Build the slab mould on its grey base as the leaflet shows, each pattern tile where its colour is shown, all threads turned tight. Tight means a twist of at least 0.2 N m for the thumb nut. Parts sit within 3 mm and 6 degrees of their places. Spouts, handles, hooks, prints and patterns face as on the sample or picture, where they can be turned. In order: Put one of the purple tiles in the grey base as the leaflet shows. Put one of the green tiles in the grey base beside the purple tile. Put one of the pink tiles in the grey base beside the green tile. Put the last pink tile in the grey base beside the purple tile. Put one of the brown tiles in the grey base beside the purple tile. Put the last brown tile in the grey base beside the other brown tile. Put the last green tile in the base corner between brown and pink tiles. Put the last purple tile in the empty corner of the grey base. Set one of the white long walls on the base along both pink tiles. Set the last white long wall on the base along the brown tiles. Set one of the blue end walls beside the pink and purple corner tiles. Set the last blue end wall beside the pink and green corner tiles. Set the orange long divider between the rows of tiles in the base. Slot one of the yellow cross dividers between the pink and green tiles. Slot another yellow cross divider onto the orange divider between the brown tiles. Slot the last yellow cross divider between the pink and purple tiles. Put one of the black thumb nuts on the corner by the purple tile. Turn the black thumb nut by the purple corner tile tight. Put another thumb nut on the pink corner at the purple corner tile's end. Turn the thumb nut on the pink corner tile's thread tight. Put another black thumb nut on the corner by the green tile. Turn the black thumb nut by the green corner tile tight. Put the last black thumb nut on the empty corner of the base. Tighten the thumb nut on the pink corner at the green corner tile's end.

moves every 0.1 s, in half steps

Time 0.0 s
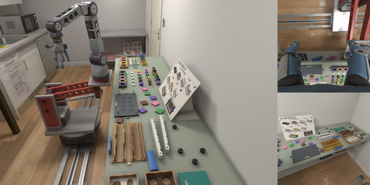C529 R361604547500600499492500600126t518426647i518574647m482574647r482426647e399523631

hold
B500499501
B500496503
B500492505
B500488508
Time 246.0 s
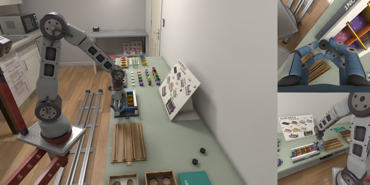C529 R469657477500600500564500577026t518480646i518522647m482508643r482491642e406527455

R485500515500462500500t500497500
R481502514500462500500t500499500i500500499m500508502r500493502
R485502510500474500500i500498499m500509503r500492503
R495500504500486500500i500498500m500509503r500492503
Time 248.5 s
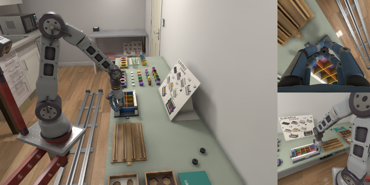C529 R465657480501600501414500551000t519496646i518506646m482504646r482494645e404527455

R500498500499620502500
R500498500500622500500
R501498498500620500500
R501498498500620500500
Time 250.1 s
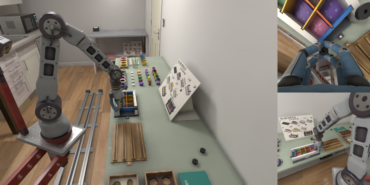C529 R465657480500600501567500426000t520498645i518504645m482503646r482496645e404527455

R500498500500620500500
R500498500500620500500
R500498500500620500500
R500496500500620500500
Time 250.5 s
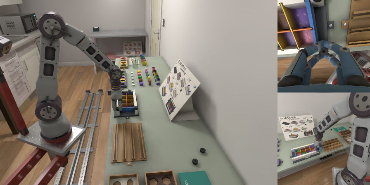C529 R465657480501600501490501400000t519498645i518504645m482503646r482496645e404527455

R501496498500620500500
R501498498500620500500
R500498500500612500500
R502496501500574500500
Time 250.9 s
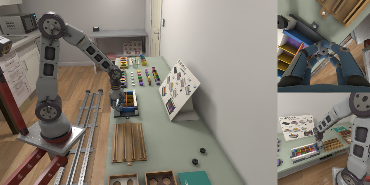C529 R465657480501600501421501439000t519498645i518504645m482503646r482496645e404527455

hold
R501498498t499516491i500477486m500476485r500521487
Rt499517490i500474484m500474483r500523486
hold
R501498498500498500500t499515491i500477486m500477485r500521487
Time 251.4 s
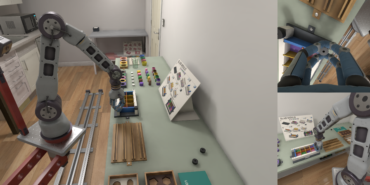C529 R465657480501600501413501450000t519498645i518504645m482503646r482496645e404527455

R500496500500494500500t499505496i500489493m500489493r500509494
R500496500500468500500t499493500i500504499m500505499r500495500
R500498500500426500500t499489501i500509501m500511501r500490502
R502496501500394500500t499488502i500510502m500512502r500490502
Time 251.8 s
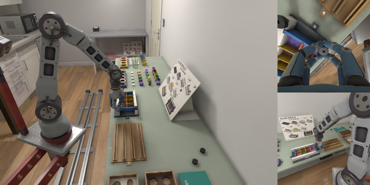C529 R465657480501600501434501425003t519490645i518509645m482507645r482490645e404527455

R500496500500380500500t499491502i500508502m500512502r500491502
R500500500500380500500t500497501r500497501
R498502499500380500500t500500501i500501501m500501501
R500502500500380500500t500502500i500499500m500498500r500501500
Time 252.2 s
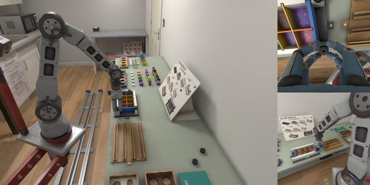C529 R465657480501600501512501401013t518485647i518515647m482516647r482485647e404527455

R500500500500380500500
R500500500500380500500r500501500
R498500499500380500500
R500500500500380500500
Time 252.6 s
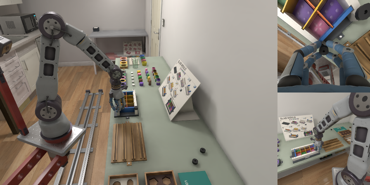C529 R465657480500600500582500442011t518487647i518514647m482514646r482486647e404527455

R500500500500380500500
R500500500502380501500
R500500500502380501500
R500500500501380498500
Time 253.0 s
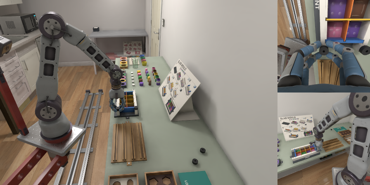C529 R465657480500600501598500522011t518487647i518514647m482514646r482486647e404527455

R500500500501380498500
R500500500500382500500
R500500500500382500500
R500500500500380500500
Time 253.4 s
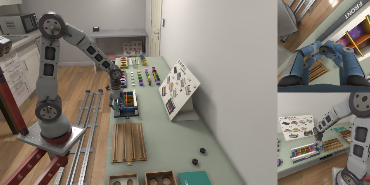C529 R465657480500600501550499587011t518487647i518514647m482514646r482486647e404527455

R500500500500380500500
R500500500500380500500
R500498500500380500500
R500500500500380500500
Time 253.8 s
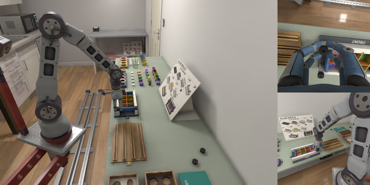C529 R465657480500600500469500595011t518487647i518514647m482514646r482486647e404527455

R500500500500380500500
R500500500500380500500
R500500500501380498500
R500500500501380498500
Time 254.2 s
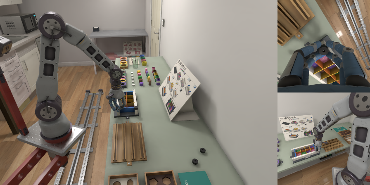C529 R465657480501600500409501541011t518487647i518514647m482514646r482486647e404527455

R500500500500380500500
R500500500500406500500
R500500500500450500500
hold
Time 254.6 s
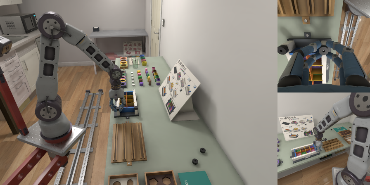C529 R465657480501600500401501489011t518487647i518514647m482514646r482486647e404527455

hold
hold
R500500500500504500500t500503500i500496500m500497500r500503500
R500500500500514500500t500505500i500495500m500495500r500505500
R500500500500552500500t500505500i500495500r500505500
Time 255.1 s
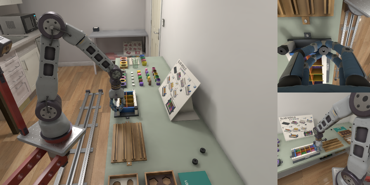C529 R465657480501600500400501493006t518489647i518511647m482512647r482489647e404527455

R500500500500592500500t500505500i500495500m500495500r500505500
R500500500500616500500t500505500i500495500m500495500r500505500
R500500500500620500500t500501500i500498500m500499500r500502500
R500500500500620500500t500509496i500488495m500487495r500512495
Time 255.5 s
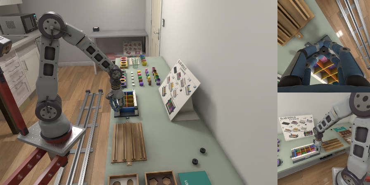C529 R465657480501600500420501560000t518492648i518507647m482509647r482493647e403527455

R500500500499620502500t500517491i500477488m500477488r500522488
R500500500499620502500t500522488i500471482m500470482r500528482
R500500500500620500500t500516491i500477486m500477486r500522487
R500500500500620500500t499518490i500475485m500475485r500524485
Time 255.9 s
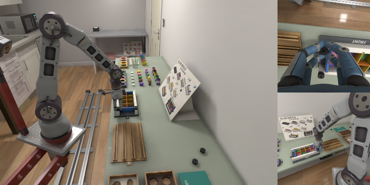C529 R465657480500600500490500600000t519496646i518503646m482504646r482498645e404527456

R500498500500620500500t499519489i500474483m500474483r500525484
R500498500500620500500
R500498500500620500500
R500498500500620500500m500474484
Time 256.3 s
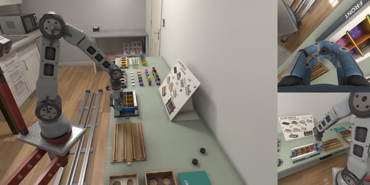C529 R465657480500600500567500574000t519496646i518503646m482504645r482498645e404527456

R500498500500620500500
R500498500500620500500
R500498500500620500500
R500498500500620500500
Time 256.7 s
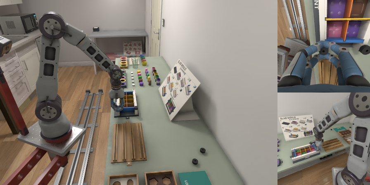C529 R465657480500600501600500500000t519496646i518503646m482504645r482498645e404527455

R500498500500620500500
R500498500500620500500
R500498500500618500500
R500498500500618500500
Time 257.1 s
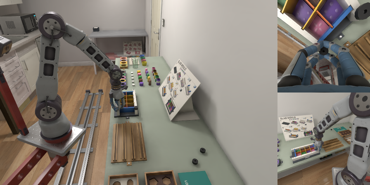C529 R465657480500600501567500426000t519496646i518503645m482504645r482498645e404527455

R500498500500620500500
R500498500499620502500t500517491i500476486m500477486r500522487
R500498500499620502500t500519489i500474484m500474484r500525484
R500498500500620500500
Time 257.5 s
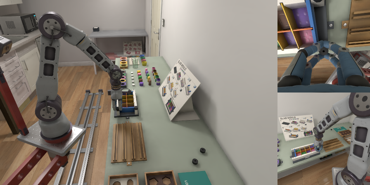C529 R465657480500600501491501400000t519496646i518503646m482504645r482498645e404527455

R500498500500620500500t499519489
R500498500500620500500
R500498500499612502500
R500498500500574500500
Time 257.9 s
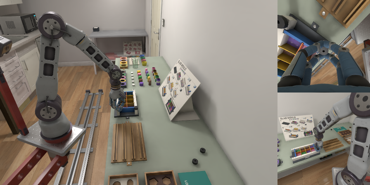C529 R465657480501600501421501439000t519496646i518503646m482504645r482498645e404527455

R500498500500532500500t499516491i500477486m500478487r500521487
R500498500t499513493i500481489m500482490r500517490
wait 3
Rr500517491
R500496500
hold
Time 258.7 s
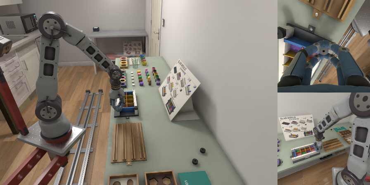C529 R465657480501600501413501450000t519496646i518504646m482504645r482498645e404527455

hold
R500498500500496500500
R500498500500486500500t499508496i500488493m500488494r500510494
R500496500500448500500t499498499i500500498m500500499r500498499
R500496500500408500500t499491501i500509501m500508501r500490501
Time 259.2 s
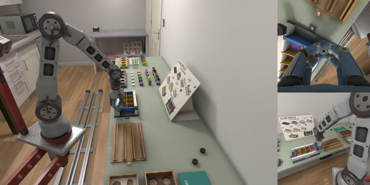C529 R465657480501600501422501438000t519497645i518504645m482503645r482497645e404527455

R500496500500386500500t499489501i500510501m500511501r500489501
R499498502500380500500t499490502i500510501m500511502r500489502
R500500500500380500500m500508501r500494501
R500502500500380500500t500499500i500501500m500502500r500499500
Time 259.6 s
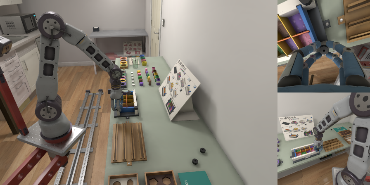C529 R465657480501600501491501400014t518485647i518515646m482515647r482485647e403527455

R498500499500380500500t500501500m500499500r500501500
R500500500500380500500
R500500500500380500500i500499500r500501500
R500500500502380501500
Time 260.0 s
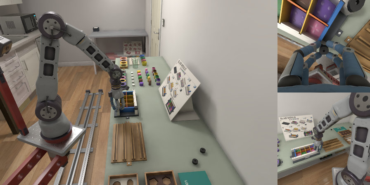C529 R465657480500600500568500427012t518486647i518514646m482514647r482486647e404527455

R500500500502380501500
R500500500501382498500
R500500500501380498500
R500500500500380500500
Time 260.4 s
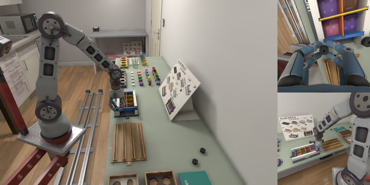C529 R465657480501600501599500490011t518486647i518514646m482514647r482486646e403527455

R500500500500380500500
R500500500500380500500
R500500500500380500500
R500500500500380500500
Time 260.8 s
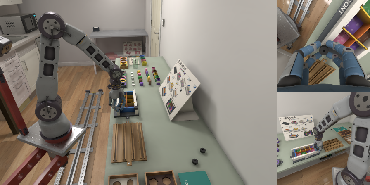C529 R465657480500600500566500575011t518486647i518514646m482514647r482486646e404527455

R500500500500380500500
R500500500500382500500
R500500500500382500500
R500500500500380500500
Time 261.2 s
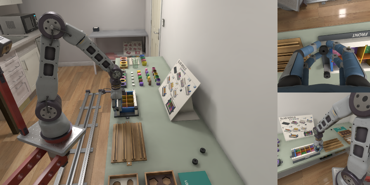C529 R465657480500600500490500599011t518486647i518514646m482514647r482486646e404527455

R500500500500380500500
R500500500500380500500
R500500500500380500500
R500500500500380500500
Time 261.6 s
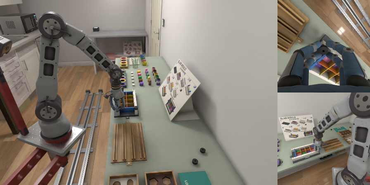C529 R465657480500600500419500559011t518486647i518514646m482514647r482486646e404527455

R500500500500380500500
R500500500501388498500
R500500500500426500500
R500500500500470500500
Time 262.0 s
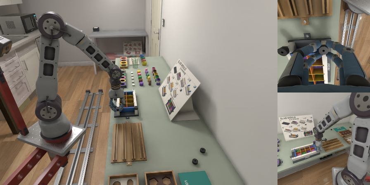C529 R465657480501600500400501491011t518486647i518514646m482514647r482486646e403527455

hold
hold
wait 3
R500502500
hold
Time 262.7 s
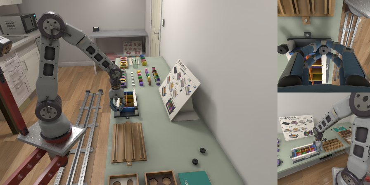C529 R465657480501600500401501489011t518486647i518514646m482514647r482486646e403527455

hold
hold
R500500500500504500500t500502500i500499500m500498500r500501500
R500500500500514500500t500506500i500496500m500495500r500505500
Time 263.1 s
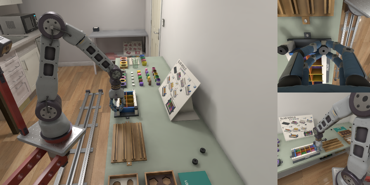C529 R465657480501600500400501491010t518487647i518513646m482513647r482487646e404527455

R500500500500552500500i500496500m500495500
R500500500500592500500t500506500i500495500m500495500r500505500
R499500502500614500500t500500499i500495500m500495500r500505500
R499500502500618500500i500495500m500495500r500505500
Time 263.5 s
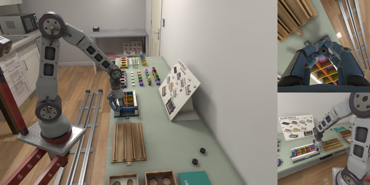C529 R465657480501600500414501551001t518490647i518508647m482507647r482493647e404527456

R500500500500620500500t500509496i500491496m500490495r500509496
R500500500500620500500t500518492i500483490m500481489r500519489
R500500500502620501500t500523489i500475484m500473483r500526483
R498498499502620501500m500473483
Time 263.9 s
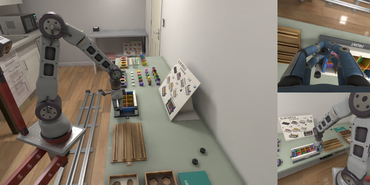C529 R465657480501600500470500595000t519497645i518503644m482506646r482495645e404527456

R498498499499620502500t500515492i500481488m500476486r500523486
R498498499499620502500t500517490i500478486m500473484r500525484
R498498499500620500500
R498498499500620500500
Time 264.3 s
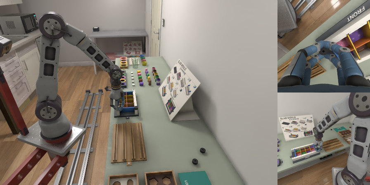C529 R465657480501600501559499581000t519496645i518503644m482506646r482496645e404527456

R498498499500620500500
R498498499499620502500
R497498501500620500500
R497498501500620500500
